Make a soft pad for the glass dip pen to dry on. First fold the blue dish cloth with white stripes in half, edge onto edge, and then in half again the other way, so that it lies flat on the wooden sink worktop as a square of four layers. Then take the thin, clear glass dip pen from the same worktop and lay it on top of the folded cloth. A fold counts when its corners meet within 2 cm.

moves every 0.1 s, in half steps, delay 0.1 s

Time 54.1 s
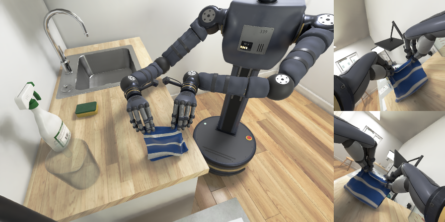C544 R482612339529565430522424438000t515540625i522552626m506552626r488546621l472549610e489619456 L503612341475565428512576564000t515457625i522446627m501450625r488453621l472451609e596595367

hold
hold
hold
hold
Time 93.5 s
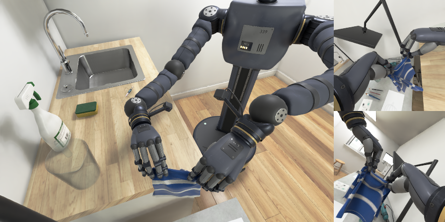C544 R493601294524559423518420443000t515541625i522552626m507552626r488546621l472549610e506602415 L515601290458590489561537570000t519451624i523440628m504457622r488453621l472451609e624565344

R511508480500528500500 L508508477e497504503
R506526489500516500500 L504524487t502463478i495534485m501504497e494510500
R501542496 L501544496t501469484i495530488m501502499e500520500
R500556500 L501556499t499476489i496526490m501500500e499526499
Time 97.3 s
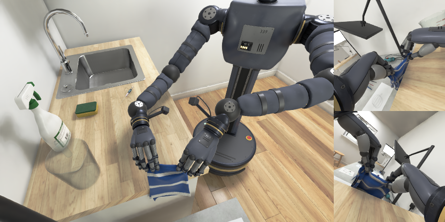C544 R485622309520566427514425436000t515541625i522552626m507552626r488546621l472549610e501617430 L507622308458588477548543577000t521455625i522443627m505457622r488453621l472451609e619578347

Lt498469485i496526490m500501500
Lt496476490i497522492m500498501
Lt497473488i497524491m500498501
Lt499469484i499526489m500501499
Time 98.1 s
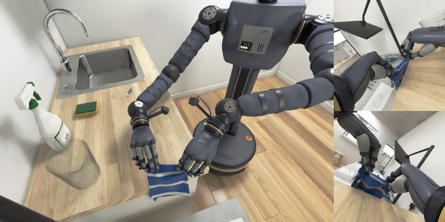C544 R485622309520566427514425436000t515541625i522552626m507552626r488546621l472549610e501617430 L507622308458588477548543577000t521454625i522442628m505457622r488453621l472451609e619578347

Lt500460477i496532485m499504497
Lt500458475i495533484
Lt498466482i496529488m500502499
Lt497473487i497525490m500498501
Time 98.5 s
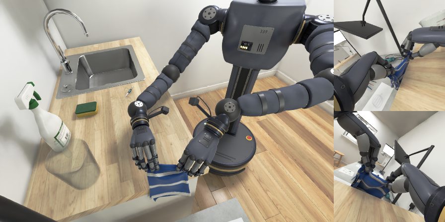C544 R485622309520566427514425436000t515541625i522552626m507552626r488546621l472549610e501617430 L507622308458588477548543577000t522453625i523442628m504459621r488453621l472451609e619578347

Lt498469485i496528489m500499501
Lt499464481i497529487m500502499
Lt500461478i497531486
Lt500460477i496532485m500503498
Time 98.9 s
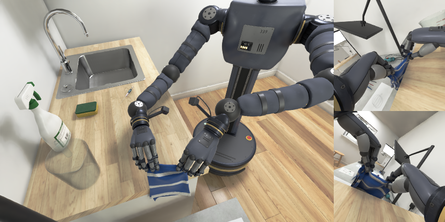C544 R485622309520566427514425436000t515541625i522552626m507552626r488546621l472549610e501617430 L507622308458588477548543577000t521454625i522443627m505458622r488453621l472451609e619578347

Lt499462479i496531486
Lt500459475i496534484
Lt500458475
hold
R494502506 L494504506497498500500i496534484
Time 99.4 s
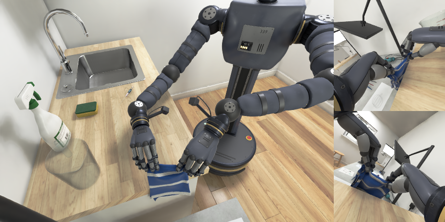C544 R485622309520566427514425436000t515541625i522552626m507552626r488546621l472549610e501617430 L507622308458588477548543577000t521453625i522442628m504459621r488453621l472451609e619578347

R484508513503498500500 L484510516497496500500
R477512520503496500500 L479512521497494500500
R476512521503496500500 L476512524497492500500t499465481i496530487m501500500
R476514521 L479514524496492501500t497473487i497525490m500498501
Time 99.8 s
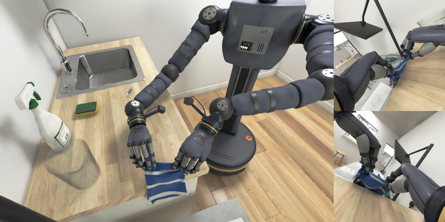C544 R482624312522567429515425435000t515541625i522552626m507552626r488546621l472549610e500616431 L504624311459587474545544577000t521453625i522442628m504459621r488453621l472451609e615580349

R477512517503498500500 L480514523496494501500t496479491i497522492m500497502
R484508513 L486508514499496501500
Lt498475489i498524491m500500501
L503500500t499471486i501527490m500501500
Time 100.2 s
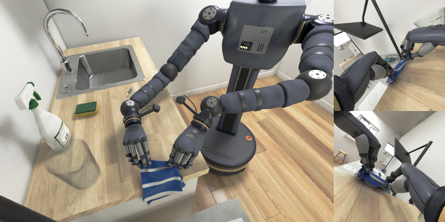C544 R478627316523568430516427434000t515541625i522552626m507552626r488546621l472549610e499616432 L499626315459586471542546578000t519453625i517442627m505458622r488453621l472451609e610583352

R500500500 L504500499t499467483i499529488m500502499
R501500499500498500500 Lt497468484i494527489m500501498
Lt496476490i496522492m500499501
Lt496478491i496521492m500498501
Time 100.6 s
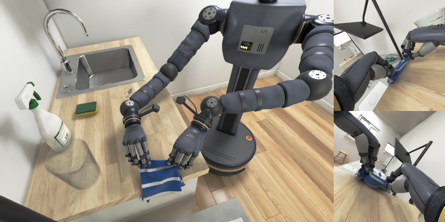C544 R478626316523568430517427434000t515541625i522552626m507552626r488546621l472549610e499616432 L500626315459586471542546578000t522454625i523443628m504458621r488453621l472451609e610583352

Li497522492
Lt499473488i500525491m500500499
Lt500469485i502527490m500501500
Lt500465482i501529488m500502499
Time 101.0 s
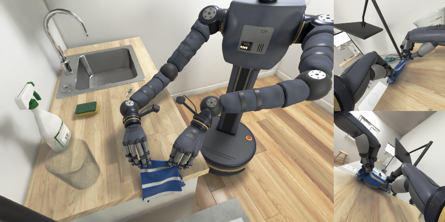C544 R478626315523568430517427434000t515541625i522552626m507552626r488546621l472549610e499615432 L500626315459586471542546578000t521454625i520443627m504457622r488453621l472451609e610583352

Lt497468484i498527489m500501499
Lt495477490i498522492m500498501
Lt495478491
hold
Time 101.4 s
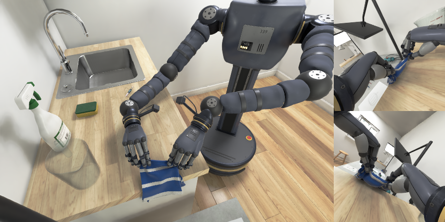C544 R478627316523568430517427434000t515541625i522552626m507552626r488546621l472549610e499615432 L500626315459586471542546578000t523454625i522442628m504457622r488453621l472451609e610583352

hold
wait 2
R497504517504498501500 L497504520499496501500
R493510535508496500500 L494510540497494500500
R489512545508494500500 L490514552497492500500e483528517
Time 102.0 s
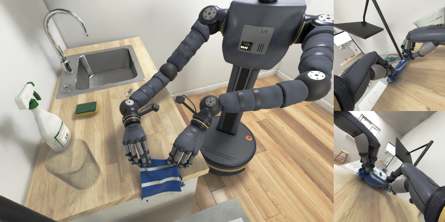C544 R477628318523570432518428433000t515541625i522552626m507552626r488546621l472549610e498616433 L500627318459586470540547579000t523454625i522443628m504456623r488453621l472451609e610584353

R490510547508494500500 L489514554497490500500e480540523
R492512545510494499500 L490516552497490500500e480540526
R492512542510494499500 L492514548497490500500i497521492
R493512538510494501500 L493512544497492500500
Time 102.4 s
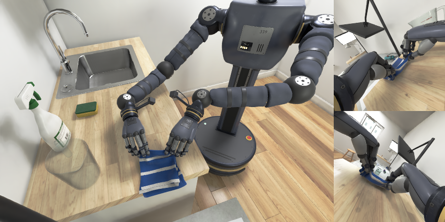C544 R475630328527574438520433429000t515541625i522552626m507552626r488546621l472549610e494617441 L497630329462585465534549580000t523455625i522443628m504456623r488453621l472451609e606591357

R493510535510496501500 L494512540499494501500
R492512534511496500500e482492527 L496514535500494500500t498474488i504524491m500501499
R492510531511496500500 L496512535500492500500t499470486i503526490m500503499
R490508530510498501500 L494512534500494500500t500467483i503529489m501504498
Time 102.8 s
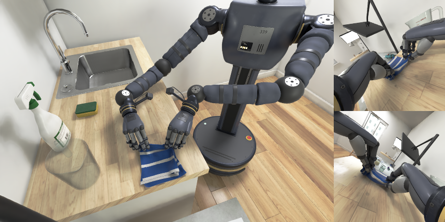C544 R474633336528579445523439424000t515541625i522552626m507552626r488546621l472549610e491617447 L496633338463585462530549582000t520453625i517442627m504456623r488453621l472451609e601594362

R493510527510498501500 L496512530501494499500t498468484
R499506516 L499506518t495476489i498523491m500499500
R500500506503498500500 Lt495478491i498521492
L500500500
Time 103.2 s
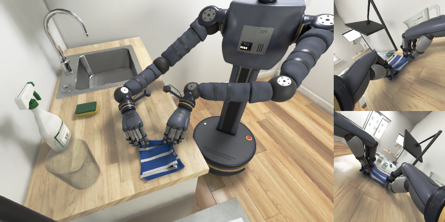C544 R473635341529582450524443421000t515541625i522552626m507552626r488546621l472549610e489616451 L495635343465585461527549583000t522454625i520442628m505457622r488453621l472451609e598596365

R499500499 Lt497477490i502523492
Lt498473488i504525491m500501500
Lt499469484i503528489m500502499
Lt500465481i503529488m500502498
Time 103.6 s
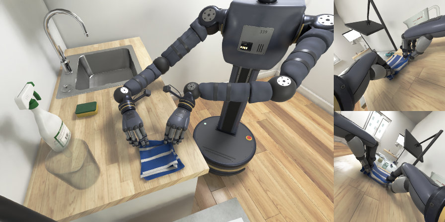C544 R473635341529582450525444421000t515541625i522552626m507552626r488546621l472549610e489616451 L495635343465585461527549583000t521454625i517442627m505457622r488453621l472451609e598596366

Lt497466483i500528488m500502499
Lt495474489i498524491m500499501
Lt494479491i498522492m500497502
Rt506542475
Rt504532483i497481491m498491495r499504501l500504500
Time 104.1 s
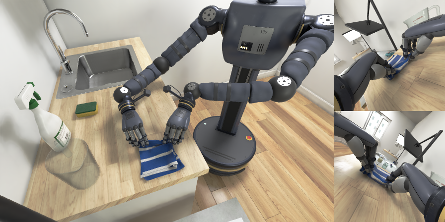C544 R473635341529582450525444421000t515541625i522552626m507552626r488546621l472549610e489616451 L495635343465585461527549583000t523454625i520442628m504457622r488453621l472451609e598596366

Rt502510495i499499499m498502498r500508500l499509500 Lt497476490i503523492m500500499
Rt500491499i499510499m498510499r499519502l500515500 Lt498472487i503525491m500501499
Rt500487500i499513500m499511500r500515501l500511500 Lt499468484i503527489m500502498
Rt500485501i499512499m499511501r500509500 Lm500502499
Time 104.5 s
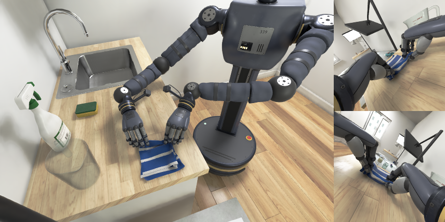C544 R473635341529582450525444421000t515541623i522556626m505556625r487555622l472557610e489616451 L495635343465585461527549583000t520454625i516442627m504456622r488453621l472451609e598596366

Rt500492501i500506500m500504501r500502499l501505500 Lt495477490i500522492m500499501
Rt500499500i500500499m500501500 Lt494479491i498522492
R501496501i500498500m500499500
R501482504
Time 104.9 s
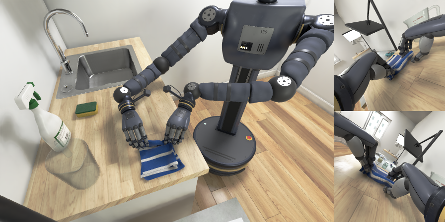C544 R473635341529582450525444421022t515528624i521566625m504565626r487564622l473566610e489616451 L495635343465585461527549583000t520454625i516442627m504457622r488453621l472451609e598596366

R500468508 Lt497478491
R500460511
R500460511
R500474506
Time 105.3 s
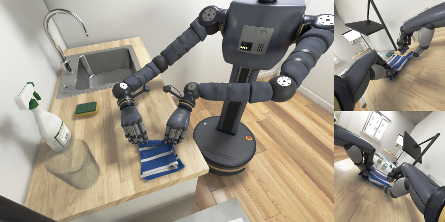C544 R473629343529582450525444421020t515529624i521564626m504565626r487564622l473567610e487614453 L495635343465585461527549583000t521454625i517443627m504457622r488453621l472451609e598596366

hold
hold
hold
R499502473503510497500
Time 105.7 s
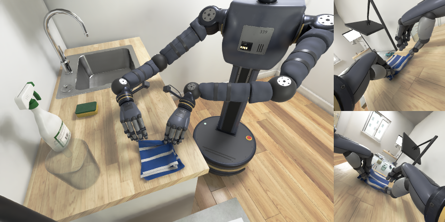C544 R473626343529582450525444421020t515529624i521564626m504565626r487564622l473567610e486613454 L495635343465585461527549583000t521454625i517442627m504457622r488453621l472451609e598596366

R497502443507520496500
R496504422510524493500 L501500499
R494504412511528491500
R494504410511530491500
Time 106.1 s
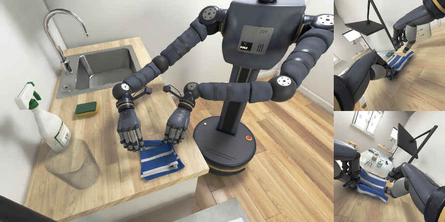C544 R472627330525584451510448415020t515529624i521564626m504565626r487564622l473567610e488611446 L495635343465585461527549583000t521454625i517442627m504457622r488453621l472451609e598596366

R494504412510530493500
R494508421510528493500
R497512432508524494500
R500520455504514499500
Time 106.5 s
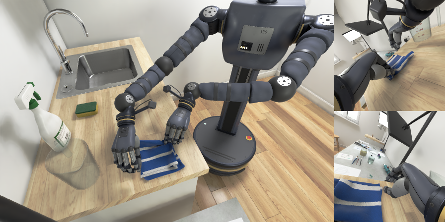C544 R470629312521586454489455411020t515529624i521564626m504565626r487564622l473567610e493605429 L495635343465585461527549583000t521454625i517442627m504457622r488453621l472451609e598596366

R503528475
R503528489500502500500
R503522494
R500518497
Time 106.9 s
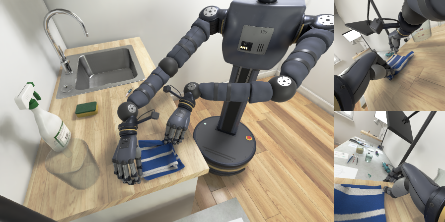C544 R470634307520586454485456411020t515529624i521564626m504565626r487564622l473567610e499602421 L495635343465585461527549583000t521454625i517442627m504457622r488453621l472451609e598596366

R501514499
R503508497
R506504494
R507500493
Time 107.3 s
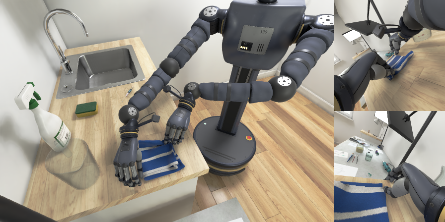C544 R471637306519586454485456412019t515530624i521564626m504565626r487564622l473567610e500602419 L495635343465585461527549583000t521454625i517442627m504457622r488453621l472451609e598596366

R507500493
hold
hold
Rt500499501
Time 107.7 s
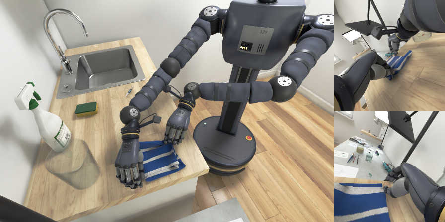C544 R472637305519587454485456411019t515530624i521564626m504565626r487564622l473567610e501601418 L495635343465585461527549583000t521454625i517442627m504457622r488453621l472451609e598596366

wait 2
Rt500498500 Lt497479491
Lt496488495i504515496m500494502r499495501l499496500
Lt495505499i504504498m499488502r500489501l499489501
Lt494517500i503492499m500479503r500484501l500481501
Lt492517499i501490499r501489500l500487500
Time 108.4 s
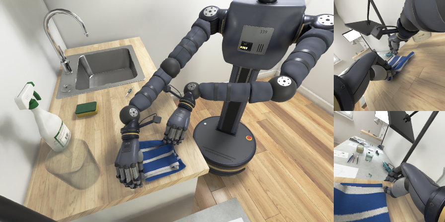C544 R472636305519586454485456411020t515530624i521564626m504565626r487564622l473567610e501601418 L495635343465585461527549583000t521459625i520445627m504449624r487446622l471444610e598596366

Lt496514499i501485499m500489501r500491499l501495499
Lt499506499i500494499r500495499l501497499
Lt500501500r500496500
R501498499 L500496500
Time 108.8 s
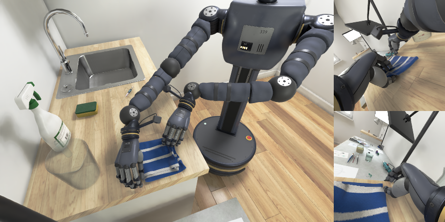C544 R472636305519586454485456411020t515530624i521564626m504565626r487564622l473567610e501601418 L495635343465585461527549583025t515474624i521432626m504434625r487434621l472433609e598596366

R499480499 L500482503
R497460500 L501466507l500499500
R496450510501500501500 L503458511e501478490
R496454524504498501500t500501500e466492531 L509460514e503478489
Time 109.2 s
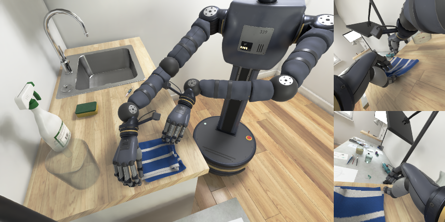C544 R472631305519587454485456411021t515528624i521564626m504565626r487564622l473567610e500600419 L495630344465585461527549583025t515473625i521433626m504434625r488433622l472431609e598595365

R494466548508494503500 L513466513e507484487
R495476574516492504500 L517474511
R495484585520492506500 L520478511
R493484583520492506500 L521478513
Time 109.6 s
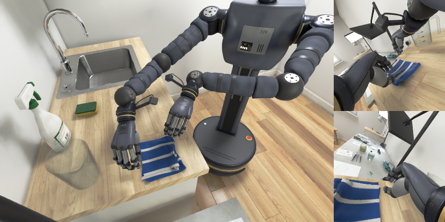C544 R470624318518591463490464407020t515529624i521564626m504565626r487564622l473567610e490600430 L498623347465585461527549583024t515473625i521433626m504434625r488433622l472431609e599591362

R495488574516492504500 L520482511
R497490557511492503500 L516488510
R499494533507496501500 L509494506
L503498500
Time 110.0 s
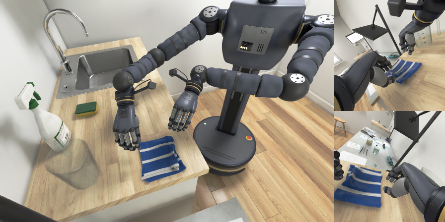C544 R469622333517595473495474404020t515529624i521564626m504565626r487564622l473567610e483600442 L502619349465585461527549583024t515473625i521433626m504434625r488433622l472431609e602590360

hold
hold
hold
hold
hold
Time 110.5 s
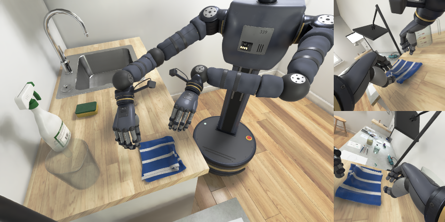C544 R469622333517595474495474403020t515529624i521564626m504565626r487564622l473567610e483600443 L502619349465585461527549583024t515473625i521433626m504434625r488433622l472431609e602590359

L501498501
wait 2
L500500500
hold
R503502492499500499500 L500502494501508499500
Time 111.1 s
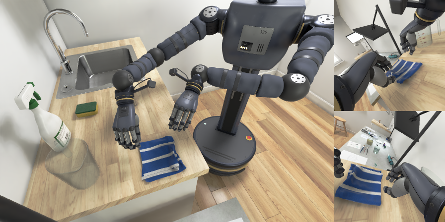C544 R469622333517595474495474404020t515529624i521564626m504565626r487564622l473567610e483600443 L502619349465585461527549583024t515473625i521433626m504434625r488433622l472431609e602590359

R507504476494502497500 L501504482506518491500
R510506465490504496500 L503506472508526489500
R511508460489504494500 L503506469511530489500e535482470
R511508460489504494500 L503504472511530489500
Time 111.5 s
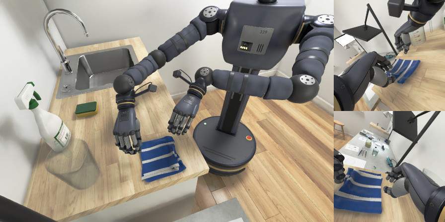C544 R471623327519593469493469405020t515529624i521564626m504565626r487564622l473567610e485601440 L502621345465589471542543580024t515473625i521433626m504434625r488433622l472431609e606589356

R510506462489504497500 L503504472510530487500
R510508465489504497500 L500506472510530487500
R511506463489504494500 L500504472511530489500
R510506462489504494500 L501506470511528489500
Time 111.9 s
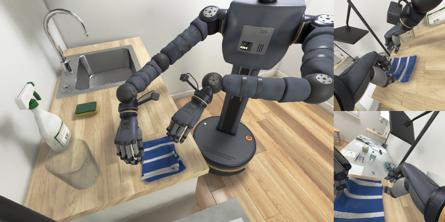C544 R473624318521589460489462408020t515529624i521564626m504565626r487564622l473567610e489603434 L502622339469594486564531570024t515473625i521433626m504434625r488433622l472431609e613585351

R510506462489504497500 L501506470510528487500
R510508462489506497500 L500506472508530489500
R511508463489506494500 L500506475510530490500
R510512467490504496500 L500510477510526490500
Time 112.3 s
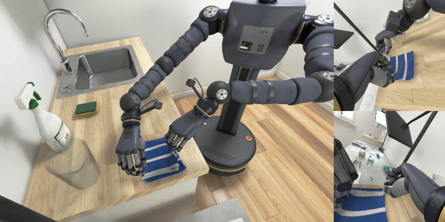C544 R475626309522585452484455412020t515529624i521564626m504565626r487564622l473567610e494604428 L503624334476597499580520556024t515473625i521433626m504434625r488433622l472431609e615582349

R508520472493502499500 L499514479507518493500e487498507
R508528477496502499500 L499520482503510497500e489504506
R510532484 L497526486e489510506
R507530490 L497526492
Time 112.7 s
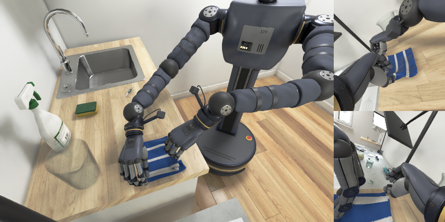C544 R477631303523582448482451415020t515529624i521564626m504565626r487564622l473567610e499605422 L503627329481598506587514547024t515473625i521433626m504434625r488433622l472431609e613582350

R503522497 L500520497499500499500
R500516500 L501514499
R501514501 L501514501500500500500
R500510500 L501514501
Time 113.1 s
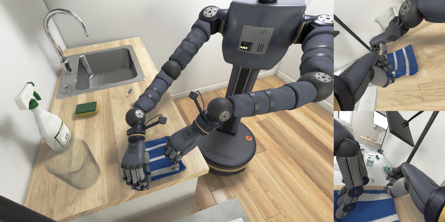C544 R478636303523582448482451415020t515529624i521564626m504565626r487564622l473567610e502605420 L502631328481598506587514547024t515473625i521433626m504434625r488433622l472431609e612584351

R500506500 L503516500
L503514500
R500502500t500499500 L504512501
L506508503
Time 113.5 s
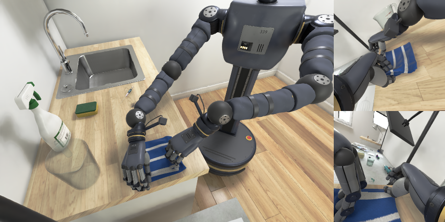C544 R478637303523582448482451415019t515530624i521564626m504565626r487564622l473567610e502606420 L503635329481598506587514547024t515473625i521433626m504434625r488433622l472431609e612586352

L508506503
Rt499498501 L507502501
L504500501
Rt499497501
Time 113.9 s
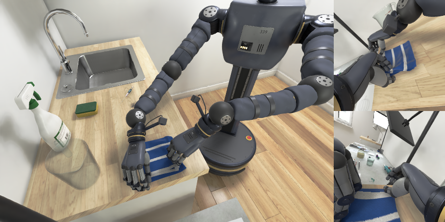C544 R478637303523582448482451415019t515531624i521564626m504565626r487564622l473567610e502606420 L504636329481598506587514547024t515473625i521433626m504434625r488433622l472431609e614587351

Rt499497500
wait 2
L503502500
Rt499496501 L504504501
L507504501
